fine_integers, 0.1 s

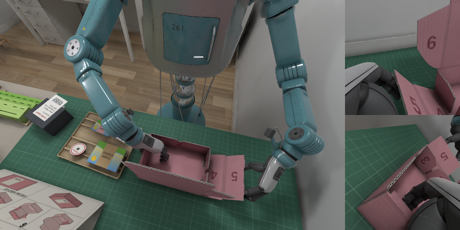R 518 -73 21, 15 -7 -99, 5 100 -6, 58, tips 15 10 124, 21 82 126, 4 84 125. L 566 237 75, -1 -60 -80, -100 0 1, 41, tips 15 -22 124, 20 -77 125, 4 -81 125. Base. Camera 688 27 630, -51 -7 -86, -16 99 1
51816,-7254,2102,734,29854,-1026,5828,1493,975,12390,2109,8186,12552,418,8419,12538,56551,23704,7540,18460,-18435,6086,4124,1502,-2234,12357,2047,-7653,12494,398,-8065,12461,0,0,0

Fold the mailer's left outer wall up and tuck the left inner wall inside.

51715,-7847,618,727,29842,-1643,6047,1521,956,12432,2205,8608,12645,422,8445,12519,54693,20392,9926,18275,-19455,5073,6628,1560,-309,12428,2079,-8437,12542,394,-8461,12531,-10,5,5
